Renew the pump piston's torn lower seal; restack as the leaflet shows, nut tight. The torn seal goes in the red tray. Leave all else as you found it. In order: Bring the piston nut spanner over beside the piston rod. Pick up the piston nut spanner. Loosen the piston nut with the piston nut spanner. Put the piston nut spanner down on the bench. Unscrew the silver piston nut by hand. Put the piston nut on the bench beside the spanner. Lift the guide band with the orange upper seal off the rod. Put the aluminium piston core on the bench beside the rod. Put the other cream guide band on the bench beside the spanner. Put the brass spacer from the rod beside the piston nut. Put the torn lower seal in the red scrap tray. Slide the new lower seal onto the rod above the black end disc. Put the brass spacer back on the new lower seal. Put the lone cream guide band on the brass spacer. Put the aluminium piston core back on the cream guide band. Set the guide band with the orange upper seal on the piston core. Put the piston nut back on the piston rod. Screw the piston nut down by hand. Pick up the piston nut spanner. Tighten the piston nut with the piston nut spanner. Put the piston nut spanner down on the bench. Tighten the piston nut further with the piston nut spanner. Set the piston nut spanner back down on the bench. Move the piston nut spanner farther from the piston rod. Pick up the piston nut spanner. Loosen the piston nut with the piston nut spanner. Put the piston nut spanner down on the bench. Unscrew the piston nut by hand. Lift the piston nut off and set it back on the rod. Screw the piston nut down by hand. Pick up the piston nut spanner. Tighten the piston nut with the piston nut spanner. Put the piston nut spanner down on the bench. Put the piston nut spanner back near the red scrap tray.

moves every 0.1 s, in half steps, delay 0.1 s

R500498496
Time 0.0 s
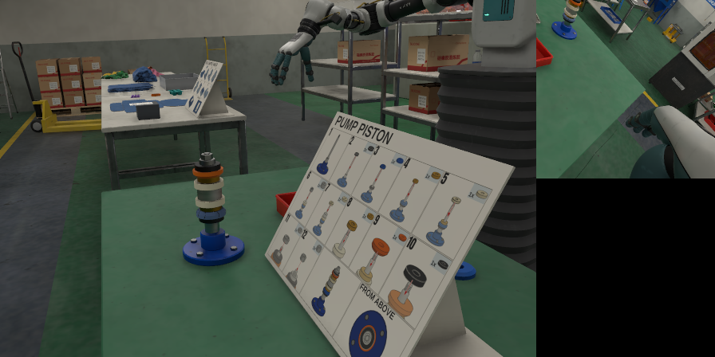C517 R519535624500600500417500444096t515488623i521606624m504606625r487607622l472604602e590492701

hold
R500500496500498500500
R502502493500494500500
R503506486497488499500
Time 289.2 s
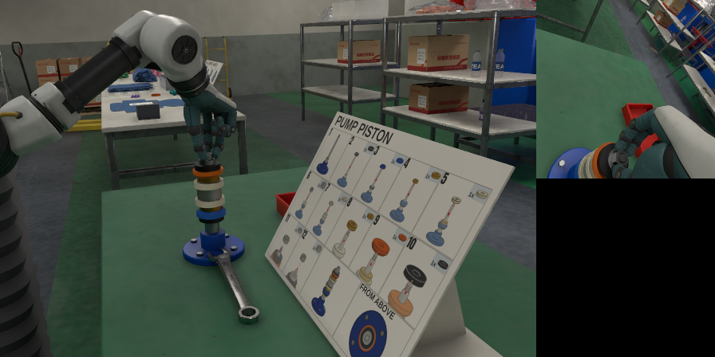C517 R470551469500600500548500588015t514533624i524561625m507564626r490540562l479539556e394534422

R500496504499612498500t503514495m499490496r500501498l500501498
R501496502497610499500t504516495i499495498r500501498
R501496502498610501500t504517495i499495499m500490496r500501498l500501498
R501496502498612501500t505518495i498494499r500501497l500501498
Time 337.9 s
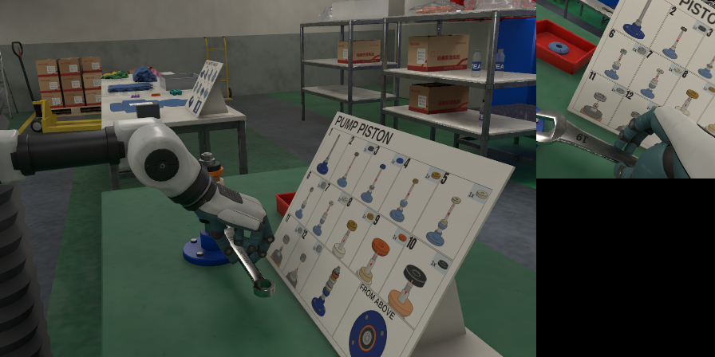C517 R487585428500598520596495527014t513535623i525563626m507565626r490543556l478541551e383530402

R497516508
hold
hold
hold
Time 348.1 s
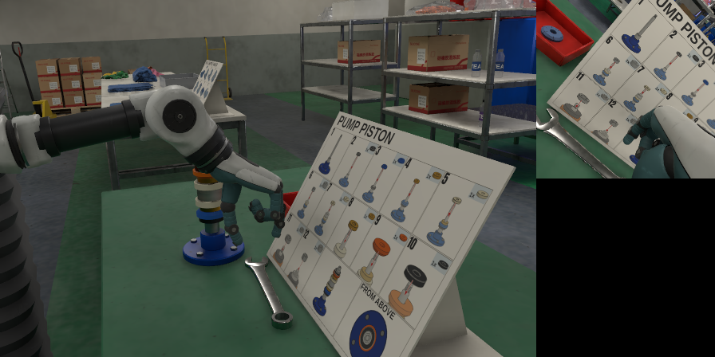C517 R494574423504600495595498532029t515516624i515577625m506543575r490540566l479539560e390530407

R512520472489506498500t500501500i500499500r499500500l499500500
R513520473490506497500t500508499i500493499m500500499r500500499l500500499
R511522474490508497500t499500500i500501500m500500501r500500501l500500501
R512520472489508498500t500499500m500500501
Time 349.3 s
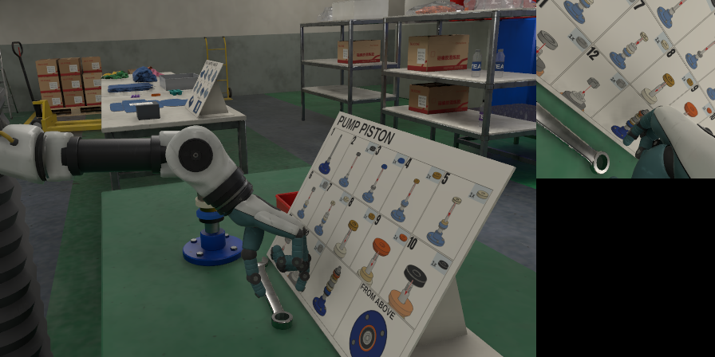C517 R502586407505597477598500521027t515518624i515576625m506543575r490540566l478539560e396530416

R498496501499500498500
hold
hold
hold
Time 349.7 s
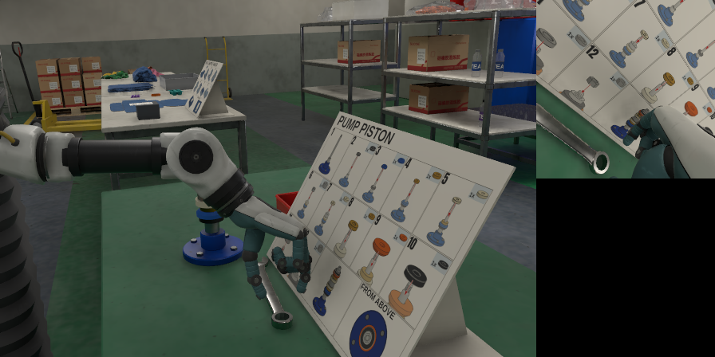C517 R502587407505597476598500521027t515518624i515576625m506543575r490540566l478539560e396530417

hold
R497494499
hold
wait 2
R498506501
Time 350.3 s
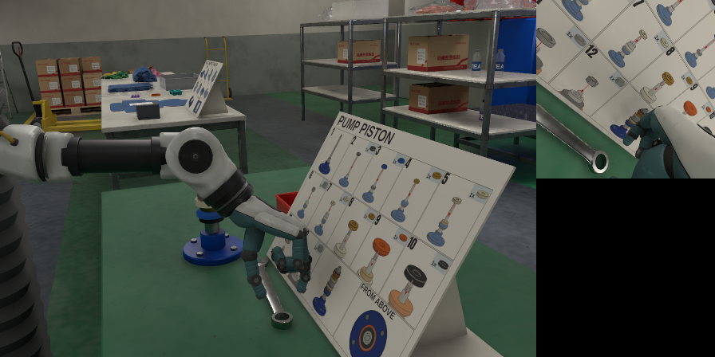C517 R502586406505597476598500521027t515518624i515576625m506543575r490540566l478539560e396530416

R498516501
R497532503
R496540501
R496542501
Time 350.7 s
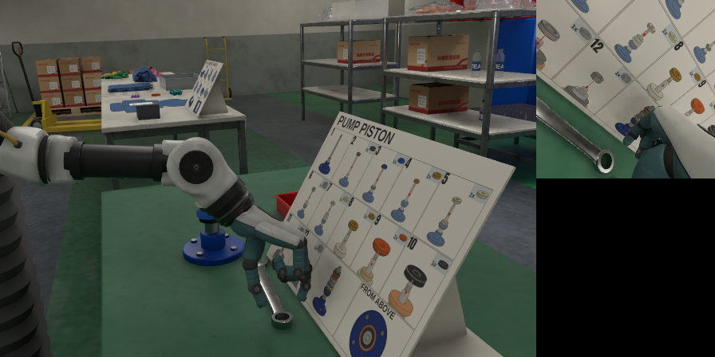C517 R502592406505597476598500521027t515518624i515576625m506543575r490540566l478539560e397531419

R498534501
R499522503
R499512503
hold
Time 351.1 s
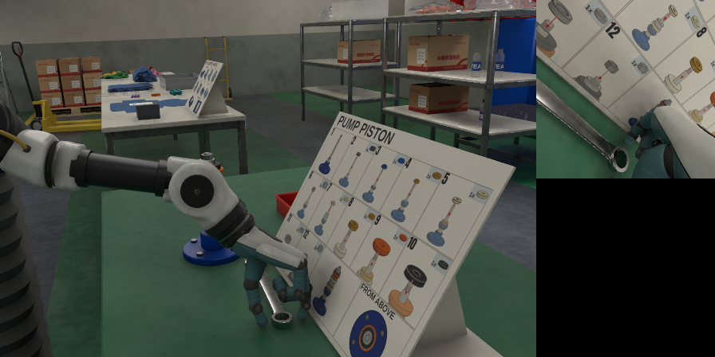C517 R502598406505597476598500521027t515518624i515576625m506543575r490540566l478539560e399531422

hold
hold
Rt500505500i500496500
hold
Ri500496500
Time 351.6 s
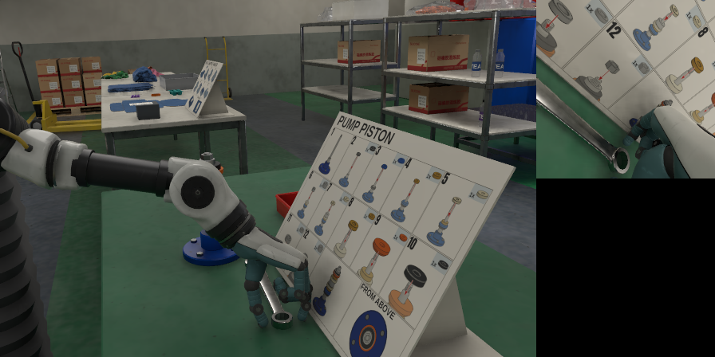C517 R502598406505597476598500521025t514519624i515575625m506543575r490540566l478539560e399530422

Rt501504500i500495500
Rt501504500
R496500500t501504500i500495500
Rt501505500i501495500
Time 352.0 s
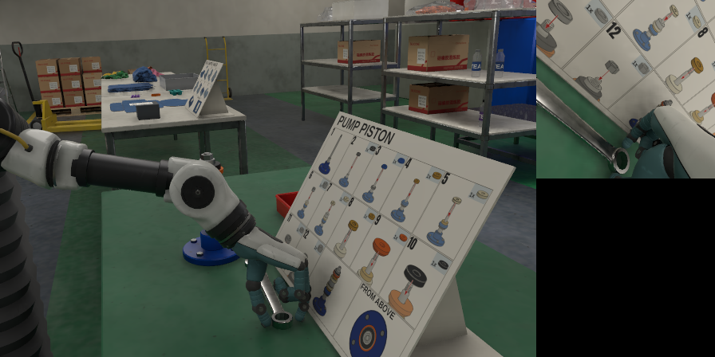C517 R502598407505597476598500521020t514522624i515571625m506543574r490540566l478539560e399530422

Ri500495500
Rt500505500i500495500
Rt500505500i500494500
Rt501505500i501494500
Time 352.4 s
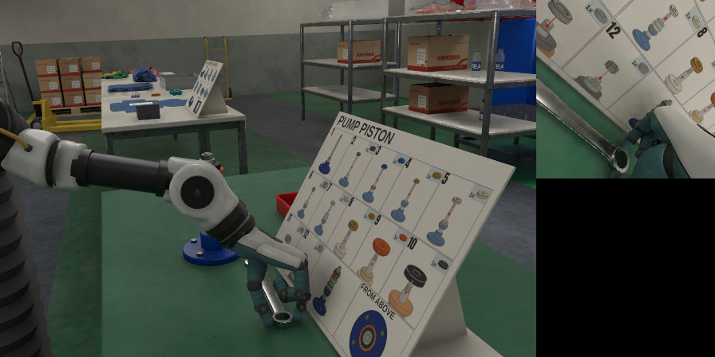C517 R502598406506597476598500521014t514526625i515567626m506543574r490540566l478539560e399530422

Rt501502499i501497499
Rt501508498i501491498m500500499r500500499l501500499
Rt501514496i502485495m500500497r500500497l501500497
Rt502518495i503481494
Ri503482494m500500497r500500497l501500497
Rm500500497r500500497l501500497
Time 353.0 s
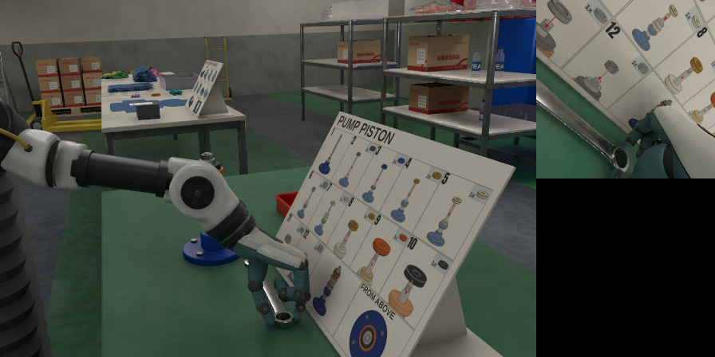C517 R502598406506597476598499521011t515528624i515565625m506543572r490540564l479539558e399530422

Rm500500497r500500497
Rm500500497r500500497l500500498
Rm500500497r500500497l500500498
R494498502
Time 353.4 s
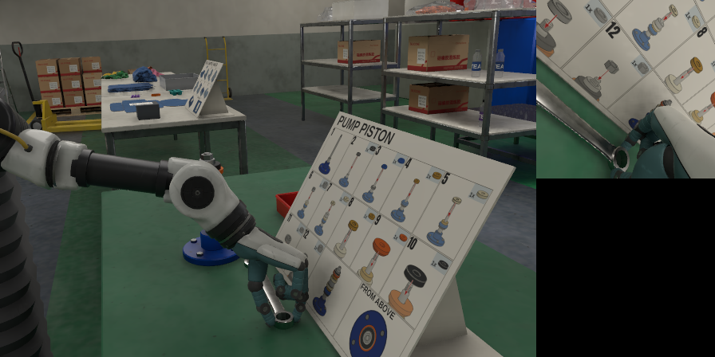C517 R502598406506597476598499521011t515528624i515565625m506543568r490540560l479539554e399530422

R494494502m500500497r500501498l500501498
R494484500
R490466497t501515496i502485496m500501497r500501498
R489448494t500510498i501490498r499501499l500501499
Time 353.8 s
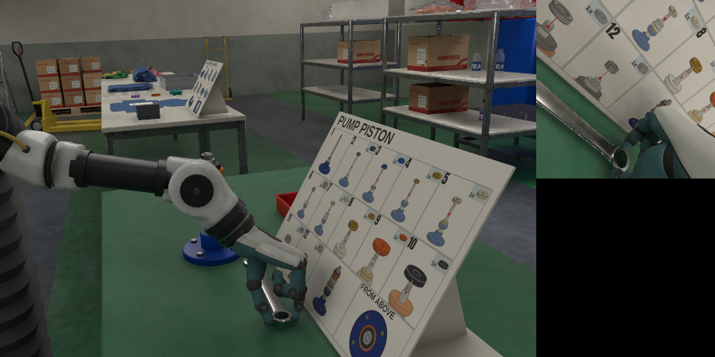C517 R502597406505597476598500521011t515528624i515565625m506544565r490541558l479540552e399531422

R484438491t500508498i501492498m500501499
R484432491t501510498i502490497r500502499l500501499
R486428491497498499500t501512497i502488496
R490424491496498500500t500513496i502486496r500501499
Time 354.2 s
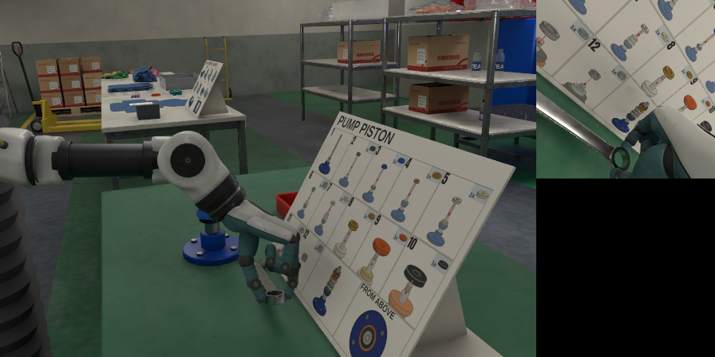C517 R499586405506597476598500521012t515528624i515565626m506545563r490542556l478541551e394531414

R494424490494498500500t500515496i502485496
R494422490494498500500t500517495i502483495
R494422491493496498500t501517495i503482494
R495432493
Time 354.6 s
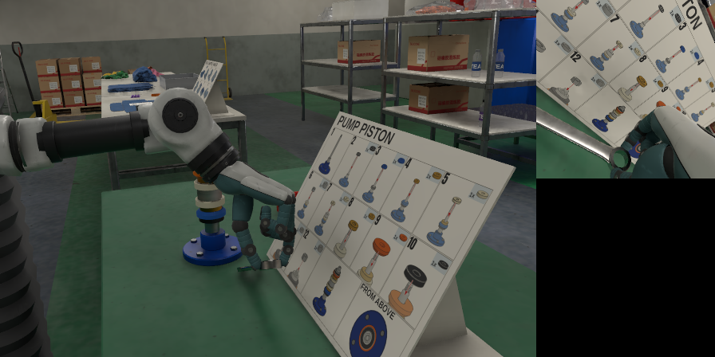C517 R498571402506596472597500522012t515528624i515565626m506545563r490543556l478541551e392528406

R496448495496498500500
R497468497
hold
hold
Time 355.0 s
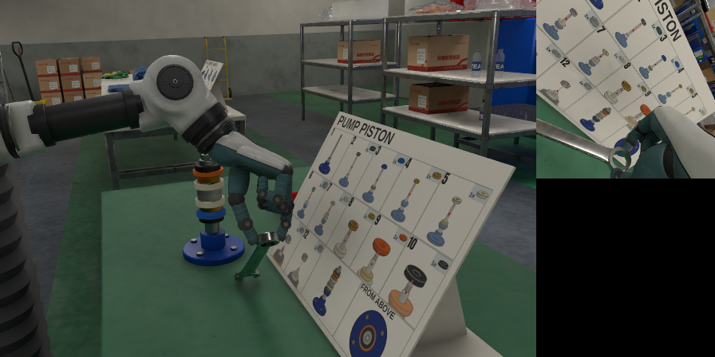C517 R498563401507595470597500524012t515528624i515565625m506545563r490543556l478541551e391524401

hold
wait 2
R496486500497498499500
R495474498495496498500
R495458493492494497500
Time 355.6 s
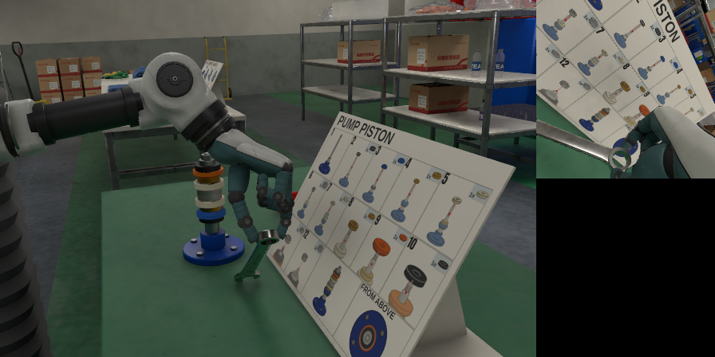C517 R498562401508595469597500525012t515528624i515565625m506545563r490543556l478541551e391524401

R493450494490492497500
R495448493489492498500
R495452498488494496500
R496456501488494496500
